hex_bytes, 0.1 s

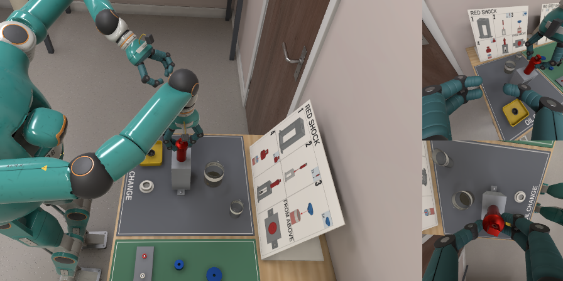R -30 769 591, -1 100 0, -98 -1 -19, 27, tips 0 -22 145, 12 23 146, -12 20 146. L -90 697 789, 74 58 -34, -42 0 -91, 31, tips 0 25 130, 12 -23 130, -12 -23 131. Base. Camera 972, 6 78 62, 100 -7 0

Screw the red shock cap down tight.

80080080081C7FE956E948008337DA8007D97E78007D87E6800800800800800800C17800800800800800800800800800800800800
